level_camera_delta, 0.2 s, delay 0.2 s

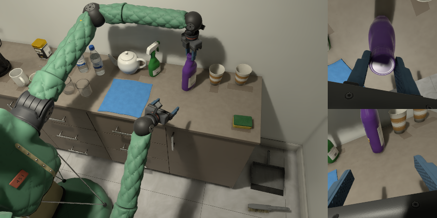R -33 947 720, 48 35 81, 86 0 -51, 99. L 96 874 989, -1 100 2, 56 2 -83, 38. Camera 1123, -4 80 59, 100 5 0

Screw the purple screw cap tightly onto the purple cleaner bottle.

R500500500 L500501500500500500490
